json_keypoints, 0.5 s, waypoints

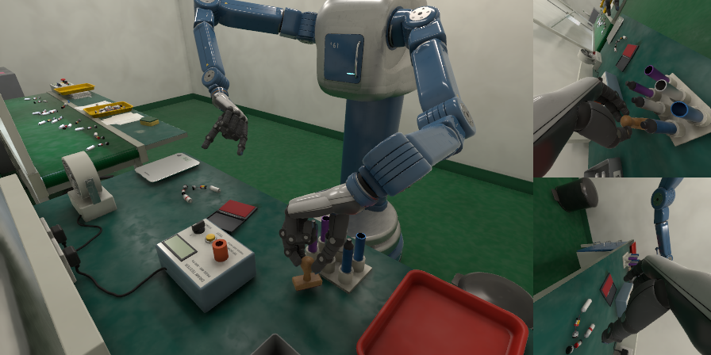R 744 -90 145, 68 21 -70, -28 96 2, 90, tips 21 -10 177, 22 142 178, 9 61 105, -14 57 94, -31 56 85. L 922 440 91, 34 3 -94, -10 99 0, 21, tips 21 -45 176, 34 -90 178, 9 -86 176, -14 -58 81, -31 -58 73. Camera 1307 745 564, -59 -65 -48, -72 69 -5
{"right": {"points": [662.0, -115.4, 229.2, 759.1, -142.8, 144.0, 728.4, -37.2, 146.2], "thumb": [21.0, -9.7, 176.6], "index": [21.5, 141.8, 177.9], "middle": [8.7, 61.4, 105.3], "ring": [-14.0, 56.8, 93.9], "little": [-30.6, 55.7, 84.6]}, "left": {"points": [881.4, 436.4, 203.6, 919.9, 460.7, 90.7, 924.1, 419.5, 90.8], "thumb": [21.0, -45.2, 176.2], "index": [33.7, -90.1, 177.7], "middle": [8.8, -85.7, 176.5], "ring": [-14.3, -58.0, 80.6], "little": [-30.9, -58.4, 73.0]}}

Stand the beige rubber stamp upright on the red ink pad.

{"right": {"points": [661.9, -115.6, 229.2, 758.9, -142.7, 144.0, 728.3, -37.5, 146.2], "thumb": [21.1, -9.6, 176.6], "index": [21.6, 141.9, 177.8], "middle": [8.7, 61.4, 105.4], "ring": [-14.0, 56.8, 94.0], "little": [-30.3, 55.8, 84.6]}, "left": {"points": [882.3, 436.9, 219.4, 921.3, 453.7, 106.4, 924.0, 427.4, 106.5], "thumb": [22.3, -53.8, 174.1], "index": [32.6, -83.3, 176.0], "middle": [8.8, -84.4, 175.7], "ring": [-15.1, -61.3, 79.1], "little": [-30.8, -59.3, 72.3]}}
